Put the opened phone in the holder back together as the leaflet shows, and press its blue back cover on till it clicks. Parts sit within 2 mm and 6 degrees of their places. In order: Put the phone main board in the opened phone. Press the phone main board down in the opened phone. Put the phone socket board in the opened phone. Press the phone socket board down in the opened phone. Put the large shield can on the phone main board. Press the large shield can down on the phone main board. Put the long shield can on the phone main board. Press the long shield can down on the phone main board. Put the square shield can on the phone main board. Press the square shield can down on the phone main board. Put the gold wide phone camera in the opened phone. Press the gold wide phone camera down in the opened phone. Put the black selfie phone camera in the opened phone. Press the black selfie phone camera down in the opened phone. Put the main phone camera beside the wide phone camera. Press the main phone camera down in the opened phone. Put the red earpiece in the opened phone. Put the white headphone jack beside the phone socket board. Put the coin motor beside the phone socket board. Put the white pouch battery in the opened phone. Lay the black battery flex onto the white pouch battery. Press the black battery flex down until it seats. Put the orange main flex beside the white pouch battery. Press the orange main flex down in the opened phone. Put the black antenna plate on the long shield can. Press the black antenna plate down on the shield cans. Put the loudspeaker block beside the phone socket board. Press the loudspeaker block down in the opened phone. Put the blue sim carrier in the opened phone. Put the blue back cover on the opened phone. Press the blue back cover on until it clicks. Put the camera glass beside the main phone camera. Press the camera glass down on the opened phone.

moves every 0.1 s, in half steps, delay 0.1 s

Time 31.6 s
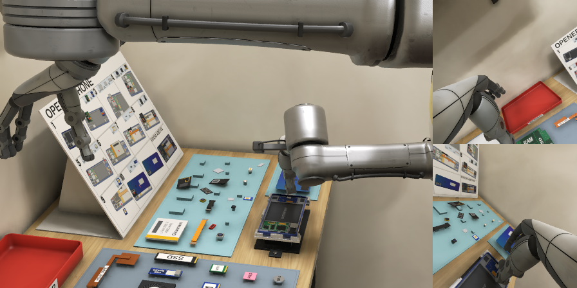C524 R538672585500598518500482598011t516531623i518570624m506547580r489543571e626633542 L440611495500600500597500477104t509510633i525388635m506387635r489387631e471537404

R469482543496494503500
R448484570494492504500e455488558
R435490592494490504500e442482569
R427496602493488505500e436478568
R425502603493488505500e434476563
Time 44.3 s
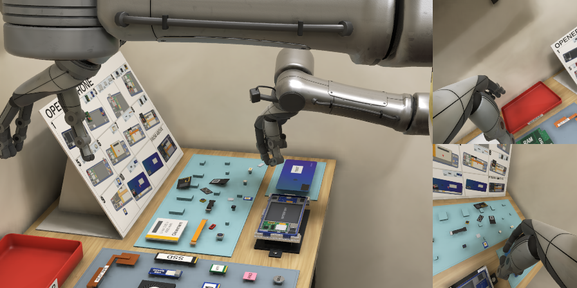C524 R530667602506596473462527588003t517537622i519565624m507547580r489543572e620622566 L440611495500600500597500477104t509510633i525388635m506387635r489387631e471536404

R496520622510466512500
R498528618515468514500
R499540607519470519500
R500548592522470523500
R504552563522476523500
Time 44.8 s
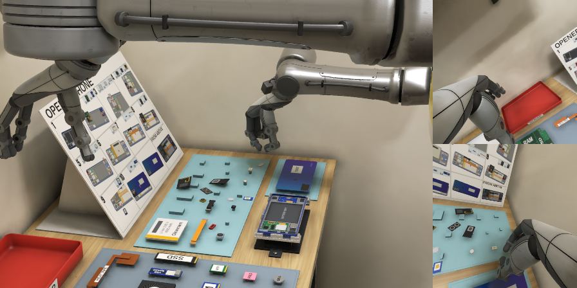C524 R528676636501599485432511572004t517536622i519565624m507547580r489543572e619614576 L440611495500600500597500477104t509510633i525388635m506387635r489387631e471536404

R505550534520484522500
R505532512513492514500
hold
R504502497504500502500
hold
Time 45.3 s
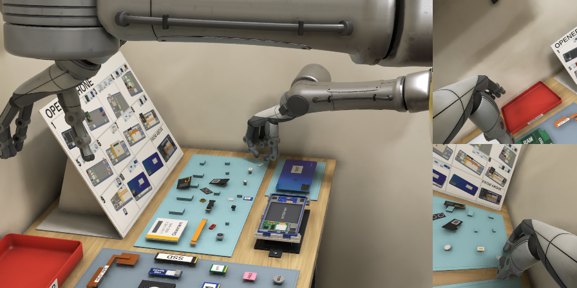C524 R528683641491599495426497567004t517536622i519565624m507547580r489543572e620616574 L440611495500600500597500477104t509510633i525388635m506387635r489387631e471536404

hold
R501506498
R501512498500502500500
R501514498
R501512498
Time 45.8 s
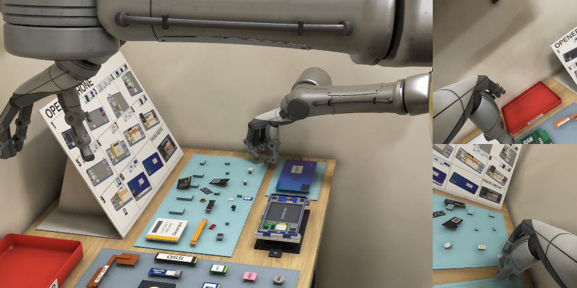C524 R528685641491599495427497568004t517536622i519565624m507547580r489543572e619617573 L440611495500600500597500477104t509510633i525388635m506387635r489387631e471536404

R502510496
R502508496
hold
hold
Rt500501501i500499501
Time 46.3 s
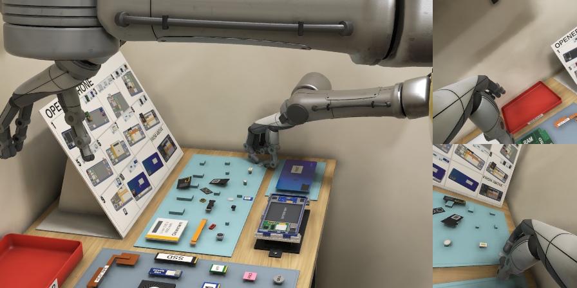C524 R528687641491599495427497568004t517536622i519565623m507547580r489543572e618618573 L440611495500600500597500477104t509510633i525388635m506387635r489387631e471536404

Rt500504501i500496501
hold
Rt501505500i501495500
R504504497t501506500i501494500
Rt501506500
Ri501494500
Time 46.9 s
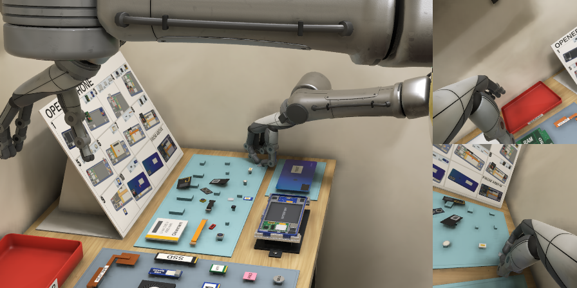C524 R528687641491599495427496568000t518543623i519561624m507547580r489543572e618617573 L440611495500600500597500477104t509510633i525388635m506387635r489387631e471536404

R505496494t500503498i500497498r500500499
R505488494t500503498i500496498m500500498r500500497
R502478496i500496497m500500496r500500497
R501472498r500500497
R501480498m500500497r500501498
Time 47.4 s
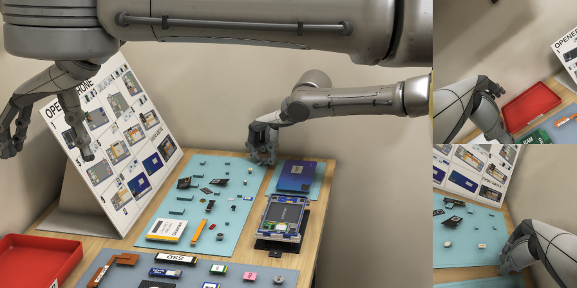C524 R528683641491599495427497568000t518543623i519561624m507547577r489543568e620617573 L440611495500600500597500477104t509510633i525388635m506387635r489387631e471536404

hold
hold
hold
R503480477499496502500i500497499r500500499
R502464452497490501500t500503499
R502462418496486500500r500500501
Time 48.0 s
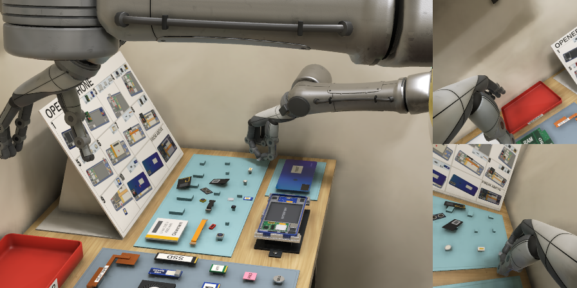C524 R528679636491599494424497565000t518543623i519561625m507547575r489544566e624616573 L440611495500600500597500477104t509510633i525388635m506387635r489387631e471536404

R502470391493482501500m500500501
R502478377491480500500t500502499i500498499
R502482373491478500500t500502499
R502488373491478500500t500502499m500500501
R500492372491478500500t500502499
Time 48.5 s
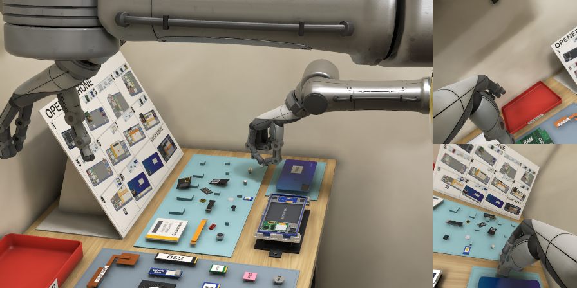C524 R528674609493599488415500553000t518543623i519561625m507547576r489544568e635616566 L440611495500600500597500477104t509510633i525388635m506387635r489387631e471536404

R500496372491478500500t500502499
R500498372490478497500t500502499r500499501
R500498372490480497500
R502502373490480497500t500502499
R501506379491478500500t500502499
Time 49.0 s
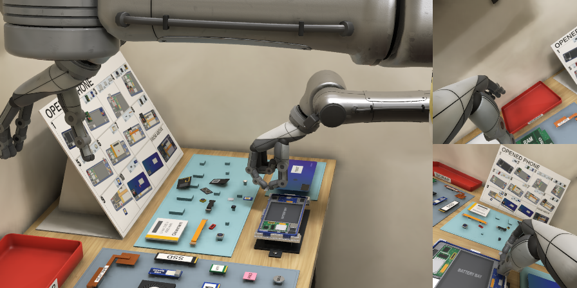C524 R529673576497598480407505536000t518543623i519561625m507547576r489543569e640619559 L440611495500600500597500477104t509510633i525388635m506387635r489387631e471537404

R500508390492478498500t500502500m500500501
R499512414492482498500
R501514442494488499500
R500512469
R502508487
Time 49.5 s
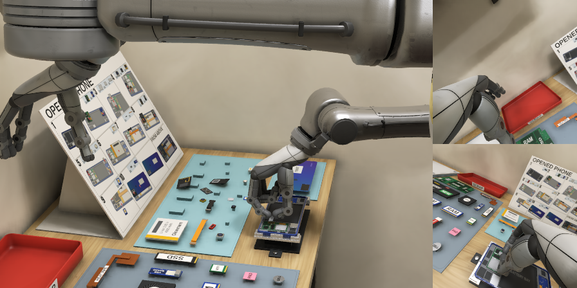C524 R529676553502597475403507522000t518543623i519561625m507547577r489543569e640622555 L440611495500600500597500477104t509510633i525388635m506387635r489387631e471537404

R502504496
hold
hold
hold
R501500498502498501500
R500504500501496503500
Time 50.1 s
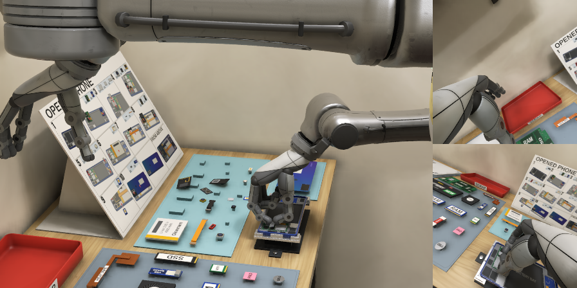C524 R529678553502597474403507521000t518543623i519561625m507547577r489543569e640622555 L440611495500600500597500477104t509510633i525388635m506387635r489387631e471536404

hold
R501502498
hold
Rt500502499i500499499
Rt500501500
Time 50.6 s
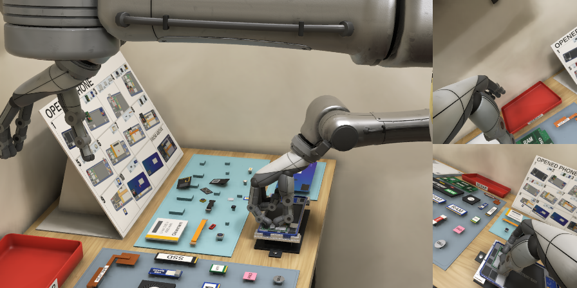C524 R528679553501597474402506520000t518543623i519560624m507547577r489543569e640621555 L440611495500600500597500477104t509510633i525388635m506387635r489387631e471537404

Rt500499500i500501500
hold
Rt500498500
Rt500497500i500502500
Rt499496500i499504500
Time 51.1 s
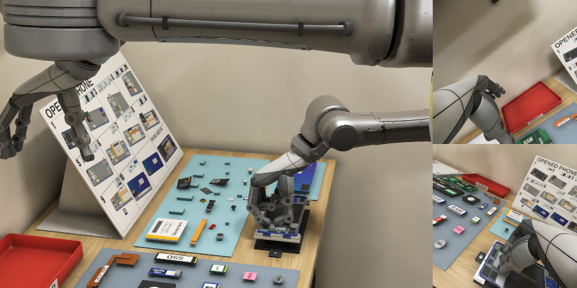C524 R528679553501597474402506520000t518541623i519561624m507547577r489543569e640621555 L440611495500600500597500477104t509510633i525388635m506387635r489387631e471537404

Rt499494500i499505500m500500501r500500501
Rt499495499i499502500m500500502r500500502
hold
Rt500499499
R502494496t500501500i500499500m499500501r500500501
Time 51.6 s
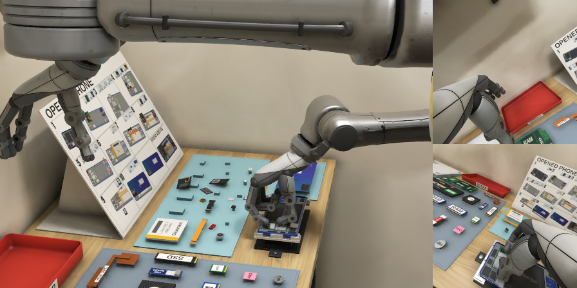C524 R528679553501597474402506520005t517535622i518566624m507547579r489543570e640621555 L440611495500600500597500477104t509510633i525388635m506387635r489387631e471536404

R502490496
R501484498
R503484499
R503488499
hold
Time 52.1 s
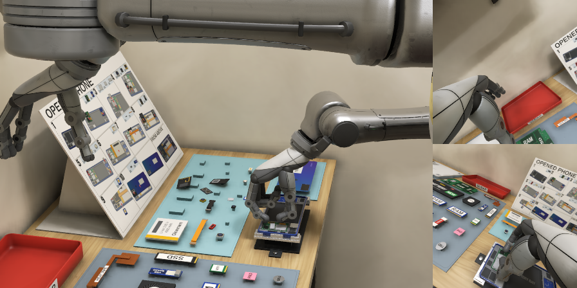C524 R529676553501597474402506520004t517536622i518565624m506547580r489543571e640621556 L440611495500600500597500477104t509510633i525388635m506387635r489387631e471536404

hold
hold
R495500497508502506500t500497500i500503500
R488500496519502512500
R488502494528502519500t500497500
R488502494536502523500
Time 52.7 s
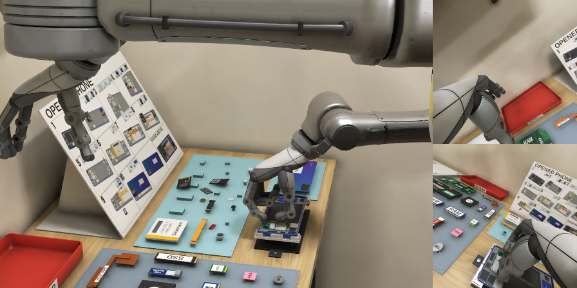C524 R526676554495598483402499521007t517534622i519568624m506547580r489543571e642624548 L440611495500600500597500477104t509510633i525388635m506387635r489387631e471536404

R490502493532502521500
R492502494523500516500
R496506495513500509500
R498510499505502503500
R502508501502508501500
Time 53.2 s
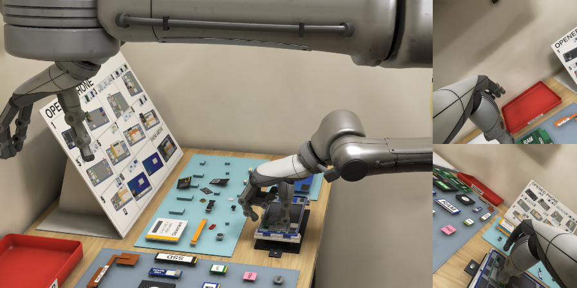C524 R523677553482598504404482520009t517533622i519568624m506547580r489543571e643628535 L440611495500600500597500477104t509510633i525388635m506387635r489387631e471537404

R502502501500516500500i500501499
R502500501500520500500
R502502501500520500500
R503510499t500499500
R503518499
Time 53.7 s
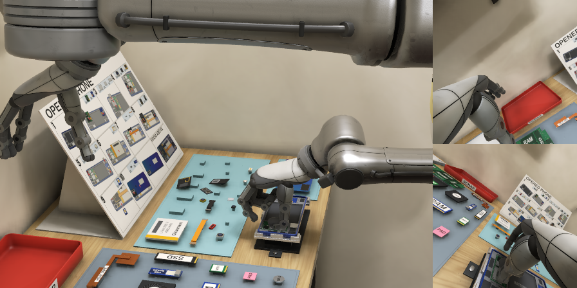C524 R524678554482598506407481533009t517533622i519569623m506547580r489543571e641632524 L440611495500600500597500477104t509510633i525388635m506387635r489387631e471537404

R503518499
Rt499498502
Rt499497503
R498512499t499497504
R500506500t499496504
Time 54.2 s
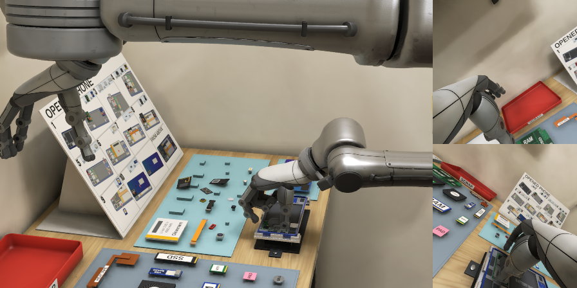C524 R524679554483598506407482533008t517534620i519569623m506547580r489543571e641632524 L440611495500600500597500477104t509510633i525388635m506387635r489387631e471537405

R501498498t499496504
R501488498t499496504
R503478499
R503466499t500499501
R504464497t500502498
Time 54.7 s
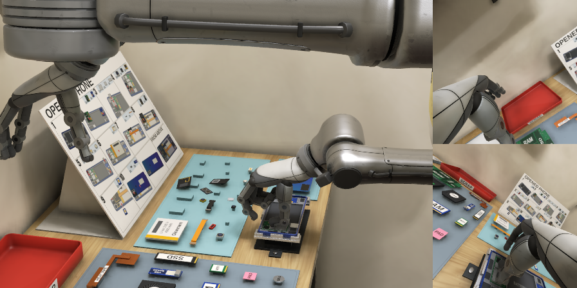C524 R524674554483598506407482533012t516530625i519569623m506547580r489543571e641631525 L440611495500600500597500477104t509510633i525388635m506387635r489387631e471537404

R501476498
R501492498
Rt500501499
hold
R501496503t501503499i500499500
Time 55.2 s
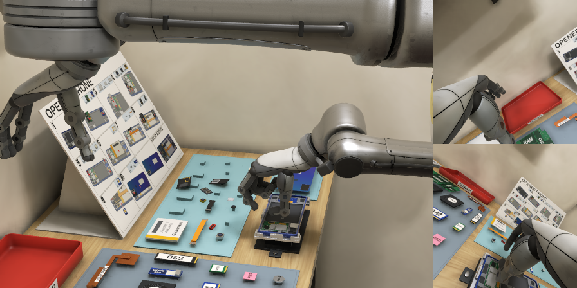C524 R524672554483598506407482533009t517533622i519569623m506547580r489543571e641631526 L440611495500600500597500477104t509510633i525388635m506387635r489387631e471537404

R493490523498500499500t500501500i499500500
R483484550496498498500t501508498i501492497m500500499r500500499
R471488584494494495500t500501500i500499500m500500501r500500501
R463496607491492491500t500502500i500498500m500500501r500500501
R459506619491492491500t500510497i501491497m500500498r500500498
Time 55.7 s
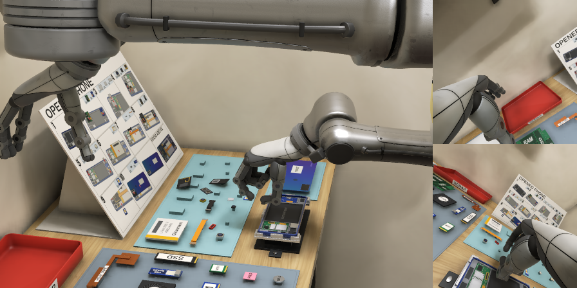C524 R519670567485599502406485531003t518537621i519566623m506547580r489543571e635628546 L440611495500600500597500477104t509510633i525388635m506387635r489387631e471537404

R460516617490492493500t500499501i500500501m500501500r500500499
R462532604492492494500m500500501
R468542589493494492500r500500501
R481546560495496493500
R492542529497496496500t500499500
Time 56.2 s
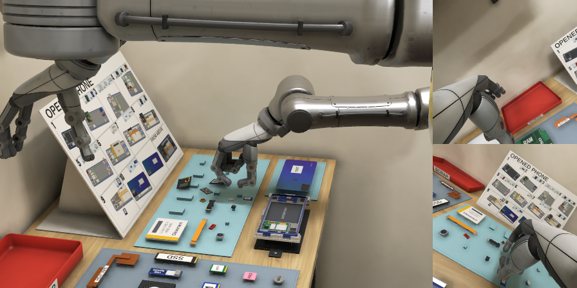C524 R509678595493600493403495526004t517536622i519566624m507547580r489543571e621619570 L440611495500600500597500477104t509510633i525388635m506387635r489387631e471536404

R500528509
R503508499500500500500
R502498496
hold
R501500498
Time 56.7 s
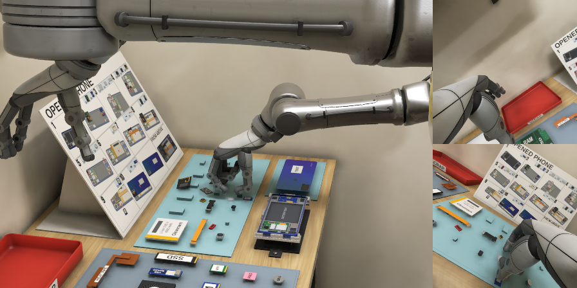C524 R509683597495599491403497524005t517536622i519566624m507547580r489543571e619619571 L440611495500600500597500477104t509510633i525388635m506387635r489387631e471536404

R501506498
R502512496
R502514496
R501514498
R501510498
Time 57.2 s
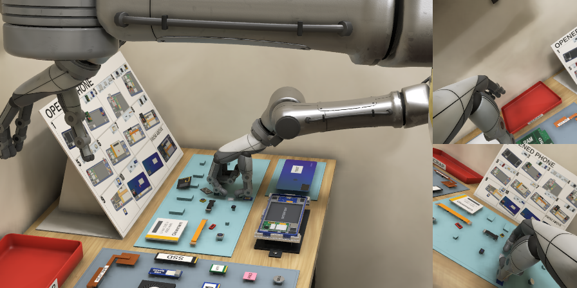C524 R509686597495599491403497524005t517536622i519566624m507547580r489543571e618620570 L440611495500600500597500477104t509510633i525388635m506387635r489387631e471536404

R501508498
hold
Ri499500500
Rt500501500i499499500
Rt501504500i500496500
hold
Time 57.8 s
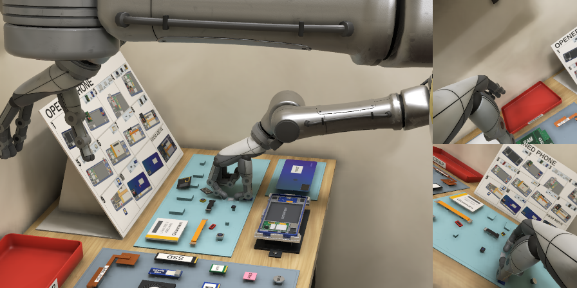C524 R509687597494599491403497524005t517536622i518565623m507547580r489543571e618620570 L440611495500600500597500477104t509510633i525388635m506387635r489387631e471536404

Rt501504500i501495500
Rt501504500
Rt501504500i501495500
Rt500501500i500499500
R505504496t500502499i500497499m500501498r500500499
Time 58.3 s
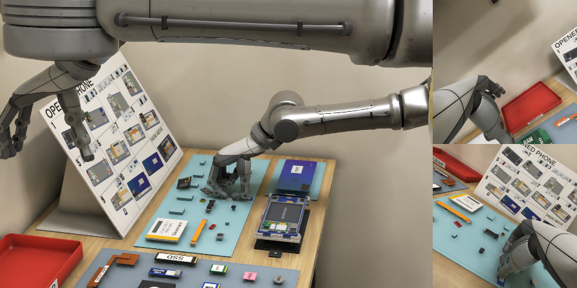C524 R508687598494599492403496524000t518540623i519563624m507546580r489543571e618620570 L440611495500600500597500477104t509510633i525388635m506387635r489387631e471536404

R505502496m500500497r500500497
R505494496t500503499i500496499m500500497
R505486496m500500497r500501497
R504476497
R501472498m500500498
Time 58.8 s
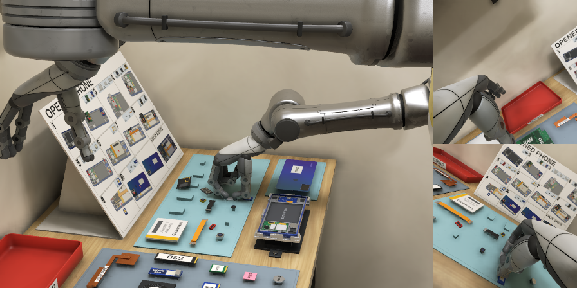C524 R509685597494599492403497524000t518540622i519563624m507547576r489544567e619620570 L440611495500600500597500477104t509510633i525388635m506387635r489387631e471536404

R501480498
hold
hold
hold
R504484488500516500500t500502499
R510470476500534500500
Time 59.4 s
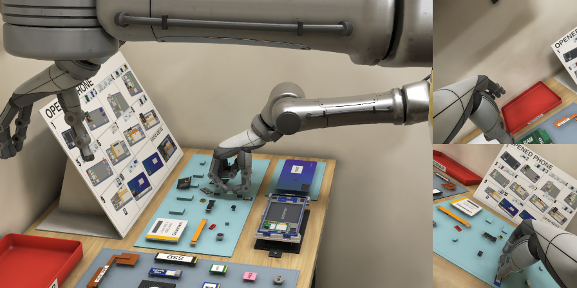C524 R509682597495599492403497525000t518540622i519563624m507547575r489544567e619620569 L440611495500600500597500477104t509510633i525388635m506387635r489387631e471536404

R519466454500554500500m500500501
R525468434499568502500i501497499r500500501
R529474421499576502500
R532480415500578500500m500500501
R534488412500578500500t500502500i500498499e476538362
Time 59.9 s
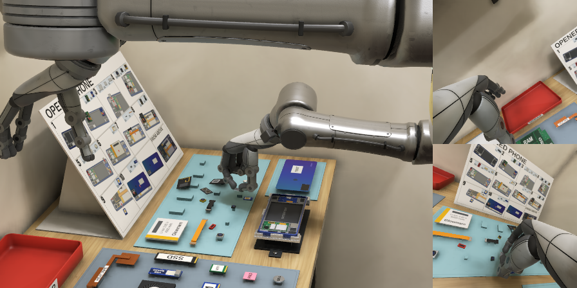C524 R515674581489599495437497577000t518540622i519563624m507547576r489544568e619637533 L440611495500600500597500477104t509510633i525388635m506387635r489387631e471536404

R535494410500578500500m500500501e487516415
R534498412500578500500e488508453
R533500414500578500500t500502499m500500501r500499501e478506473
R528504422500576500500e462508474
R522508435500574500500t500502499e446510448
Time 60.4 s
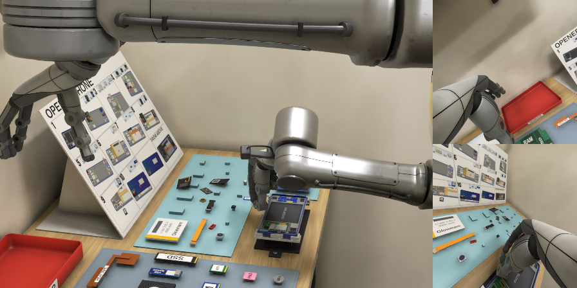C524 R523674561487599503495496600000t518540623i519563624m507547577r489544568e615640518 L440611495500600500597500477104t509510633i525388635m506387635r489387631e471536404

R517512450500562500500e443508435
R512514463501546498500
R506512480501524498500
R504508493
R503504499
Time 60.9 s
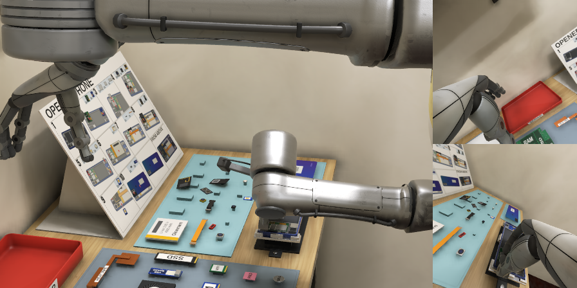C524 R525677551489599509536496593000t518540623i519563624m507547577r489543569e607641506 L440611495500600500597500477104t509510633i525388635m506387635r489387631e471536404

R502502501
hold
hold
R503500499500502500500
R503502499499504502500
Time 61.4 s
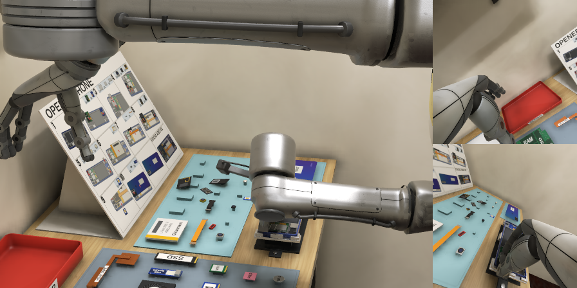C524 R526678552489599509536496593000t518540623i519563624m507547577r489543569e607641506 L440611495500600500597500477104t509510633i525388635m506387635r489387631e471536404

R503504499499504502500
R503504499
hold
R501500498t500501500
Ri500499500
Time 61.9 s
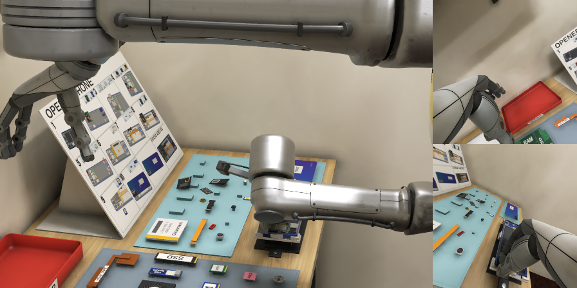C524 R526679552489599509538496592000t518540623i519563624m507547577r489543569e607641506 L440611495500600500597500477104t509510633i525388635m506387635r489387631e471536404

Rt500499500i500501500
hold
Rt500498500i500501500
Ri500502500
Rt499496500
hold
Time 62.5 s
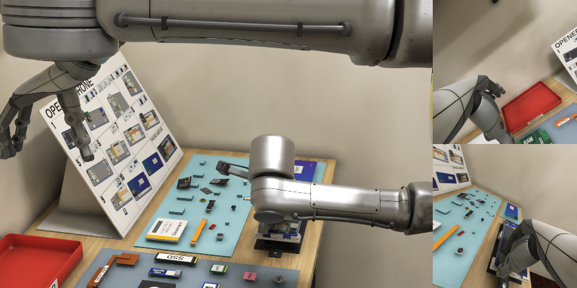C524 R526679552489599508538496593001t518539622i519565624m507547577r489543569e607641506 L440611495500600500597500477104t509510633i525388635m506387635r489387631e471536404

Rt499496500
R503494499
R503488499
R501484498
R500484500t500501500m500500502r500500502
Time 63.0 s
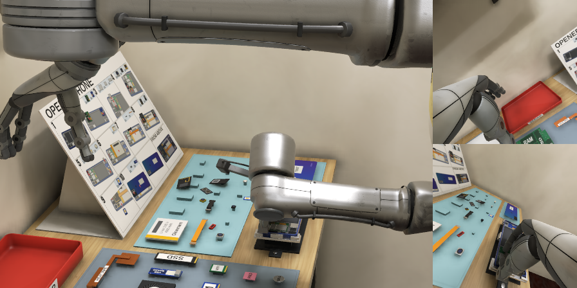C524 R526676551489599508538496593005t517535622i519565624m507547577r489543569e607641506 L440611495500600500597500477104t509510633i525388635m506387635r489387631e471536404

hold
Rm500500502r500500502
R503498499t500501500
Ri499500499m500500501
R502498501501498498500t500499500i499501499
R500500509505486489500t499496500i499503499
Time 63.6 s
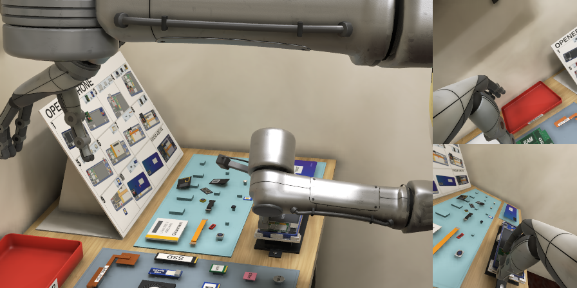C524 R526676552490599509536495593005t517536622i518566624m507547580r489543571e607641506 L440611495500600500597500477104t509510633i525388635m506387635r489387631e471536404

R500502518512474481500
R501502521515468479500t500498500i500502500
R500502518515468480500e508500551
R502506510509480487500
R501510503
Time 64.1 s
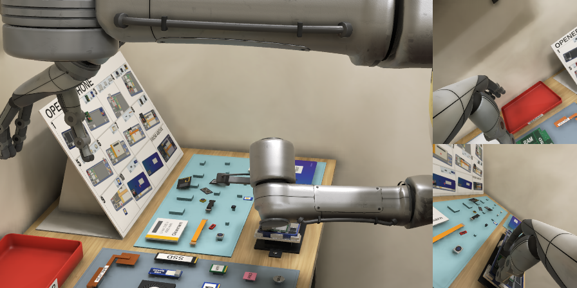C524 R526677557502598519513481597009t517533622i518568623m507547580r489543571e609641516 L440611495500600500597500477104t509510633i525388635m506387635r489387631e471537404

R501516498
R502518496
R503518499
hold
Rt499496502
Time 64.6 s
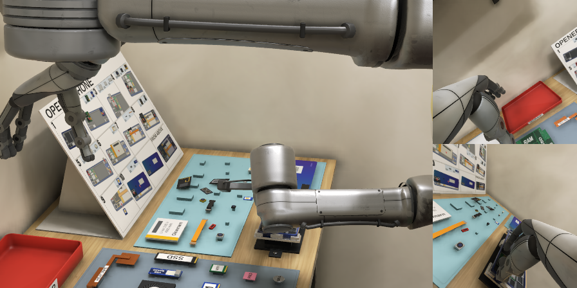C524 R526679556502598518512482598006t517535621i518568623m507547580r489543571e609641516 L440611494500600500597500477104t509510633i525388635m506387635r489387631e471537404

R502512501
R502506501t499496503
R502498501t499495503
R502486501t499495503
R503476499
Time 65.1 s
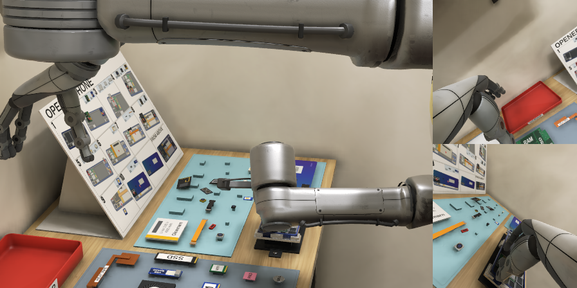C524 R526677557503598518512482598010t516531623i518568623m507547580r489543571e609641516 L440611495500600500597500477104t509510633i525388635m506387635r489387631e471537404

R504466497t500499500
R504466497t501502499
R501478498
hold
hold
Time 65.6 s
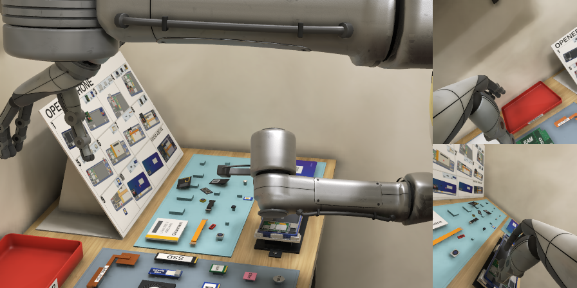C524 R526672557502598518512481597010t517532623i518568623m507547580r489543571e608641516 L440611495500600500597500477104t509510633i525388635m506387635r489387631e471536404

hold
R503498499
hold
R492492512499506502500t501504500i500497501e478500511
R472484533496514503500t500505499i500497499
R448482561494526504500t501515495i502487494m500500498r500500498
R428490584493536505500t500501500i500499500m500501500r500500501
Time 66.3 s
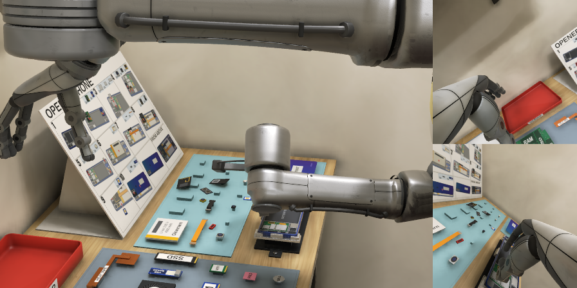C524 R522670561503599516519483597004t517536622i518566623m507546580r489543571e598641518 L440611495500600500597500477104t509510633i525388635m506387635r489387631e471536404

R416500598492544507500t500508498i501493498m500501499r500500499e362482542
R416510603494546508500t499494502i499505503m500500502r500500501e358470549
R420522598495546509500e365460548
R427536591495546511500e372452544
R443544572497540510500e395452538
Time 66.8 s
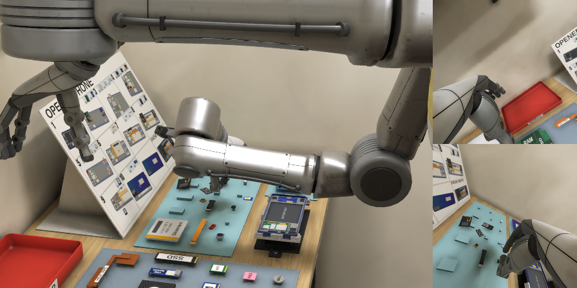C524 R499675589501600508560493579003t517537622i519565624m507547580r489543571e563633530 L440611495500600500597500477104t509510633i525388635m506387635r489387631e471536404

R466548544498532508500
R485536520499520506500
R497516505
R501500498501502503500
R504498497
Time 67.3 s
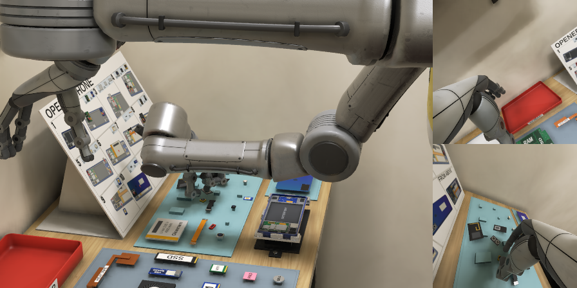C524 R494683595498600506573497569003t517536622i519565624m507547580r489543571e553628533 L440611495500600500597500477104t509510633i525388635m506387635r489387631e471536404

hold
R501502498
R501510498502498501500
R502514496
R504514497
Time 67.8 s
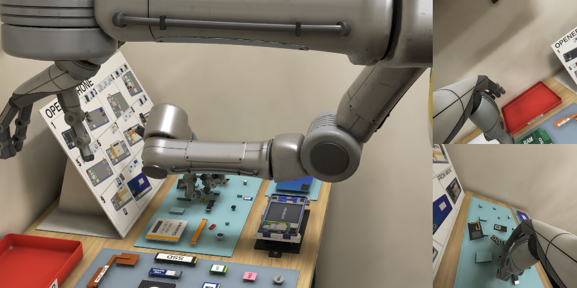C524 R494685595498600507572497569003t517536622i519565624m507547580r489543571e554629533 L440611495500600500597500477104t509510633i525388635m506387635r489387631e471536404

R501508498
R501504498
R501502498
hold
hold
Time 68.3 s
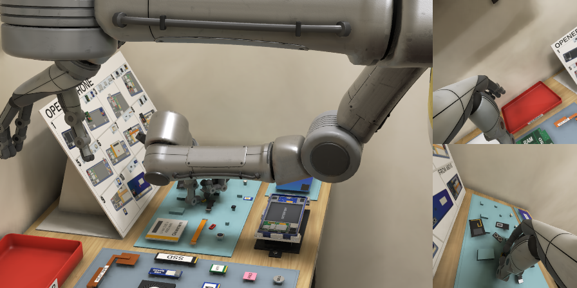C524 R493687595498600507572497569003t517536622i519565624m507547580r489543571e554629533 L440611495500600500597500477104t509510633i525388635m506387635r489387631e471536404

Rt500501500i500498500
Rt501504500i501495500
hold
Rt501504500i501495500
Rt501504500i500495500
Rt500501499i500498499
